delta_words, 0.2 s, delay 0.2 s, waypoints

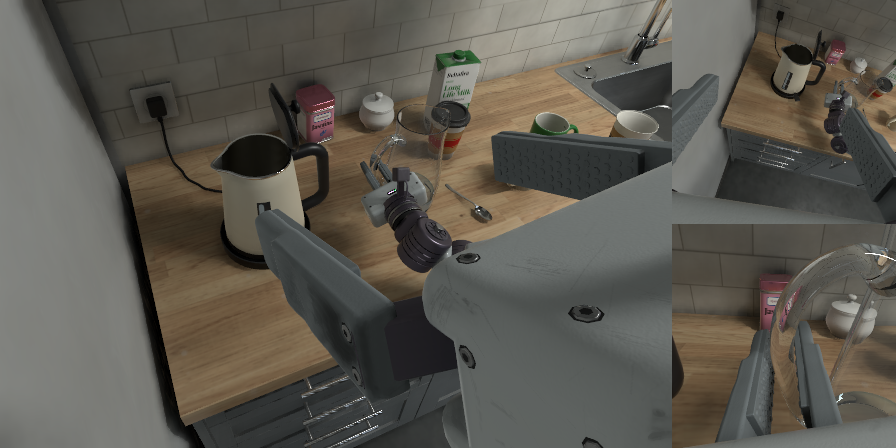R 84 618 719, -38 -2 93, 88 -32 35, 17. L 36 137 137, -39 51 77, 89 0 46, 104. Camera 747, 2 75 66, 100 -3 0

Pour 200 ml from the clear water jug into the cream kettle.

R down 4 away 1 tipnear 2 tipleft 2 open 25 L right 1 tipaway 0
